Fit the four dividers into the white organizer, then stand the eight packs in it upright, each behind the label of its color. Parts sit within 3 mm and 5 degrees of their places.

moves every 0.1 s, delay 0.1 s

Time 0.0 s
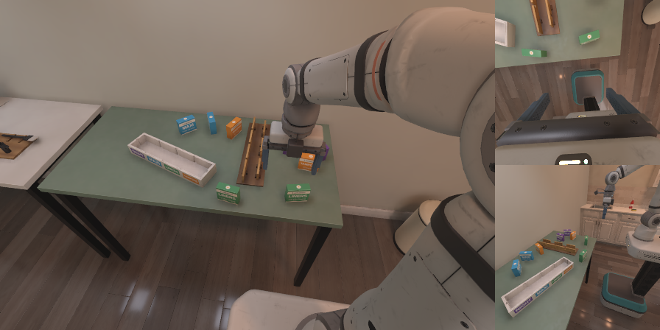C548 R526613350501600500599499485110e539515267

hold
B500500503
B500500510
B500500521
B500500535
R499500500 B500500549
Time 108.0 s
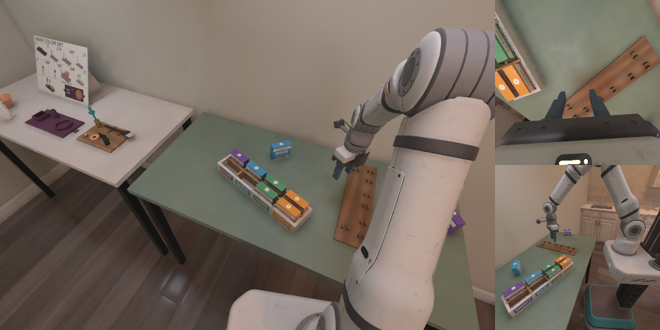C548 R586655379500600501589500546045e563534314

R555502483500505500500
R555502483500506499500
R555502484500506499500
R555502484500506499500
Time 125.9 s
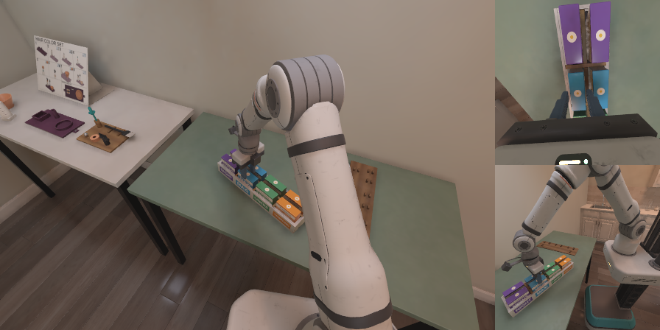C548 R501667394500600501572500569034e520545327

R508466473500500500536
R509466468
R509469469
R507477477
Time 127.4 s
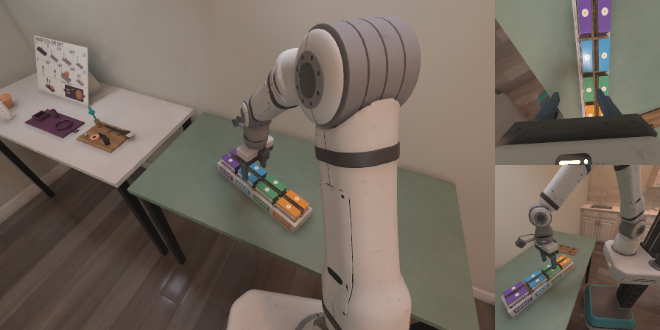C548 R506648377500600500572500569070e525530309

done
